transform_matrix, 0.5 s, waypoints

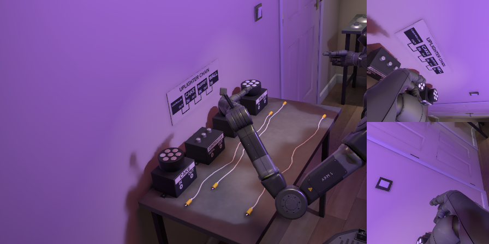R 394 -469 306, 97 23 8, 24 -92 -32, 71, tips 15 -12 123, 16 105 124, 6 44 79, -10 39 71, -22 39 65. L 544 155 364, 5 -99 11, -91 0 40, 72, tips 15 12 123, 16 -105 124, 6 -43 74, -10 -40 66, -22 -39 60. Base. Camera -81 1257 962, 56 -68 -48, -81 -56 -14
right matrix: 0.001 0.240 0.971 0.394 -0.327 -0.917 0.227 -0.469 0.945 -0.318 0.077 0.306; gripper: 0.071; thumb: 0.015 -0.012 0.123; index: 0.016 0.105 0.124; middle: 0.006 0.044 0.079; ring: -0.010 0.039 0.071; little: -0.022 0.039 0.065
left matrix: 0.401 -0.915 0.052 0.544 0.119 -0.004 -0.993 0.155 0.908 0.404 0.107 0.364; gripper: 0.072; thumb: 0.015 0.012 0.123; index: 0.016 -0.105 0.124; middle: 0.006 -0.043 0.074; ring: -0.010 -0.040 0.066; little: -0.022 -0.039 0.060
base: 0.000 0.000 0.000

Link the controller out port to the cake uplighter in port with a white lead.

right matrix: 0.027 0.258 0.966 0.416 -0.286 -0.924 0.255 -0.468 0.958 -0.283 0.049 0.317; gripper: 0.053; thumb: 0.015 0.001 0.124; index: 0.015 0.089 0.125; middle: 0.006 0.043 0.075; ring: -0.010 0.040 0.066; little: -0.021 0.040 0.059
left matrix: 0.431 -0.900 0.066 0.547 0.192 0.021 -0.981 0.168 0.882 0.435 0.182 0.362; gripper: 0.054; thumb: 0.015 0.000 0.124; index: 0.015 -0.092 0.125; little: -0.021 -0.040 0.059
